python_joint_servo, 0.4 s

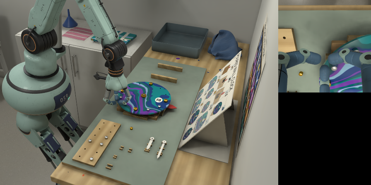R joints 11 17 120 3 34 -74, 389 -78 75, 1 0 -100, 50 87 1, 15, tips 0 -15 132, 13 8 132, -13 8 132. Torso joints 265. Base. Camera 820 -978 836, -28 77 -58, 93 36 2
arm.servo_j([0.194, 0.304, 2.094, 0.057, 0.590, -1.286])
arm.gripper.move(0.015)
arm.move_thumb(0.000, -0.015, 0.132)
arm.move_index(0.013, 0.008, 0.132)
arm.move_middle(-0.013, 0.008, 0.132)
torso.move(0.265)
base.move(0.000, 0.000, 0.000)

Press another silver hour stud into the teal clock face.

arm.servo_j([0.387, 0.387, 1.955, 0.093, 0.655, -1.503])
arm.move_thumb(0.000, -0.016, 0.132)
arm.move_middle(-0.014, 0.008, 0.132)
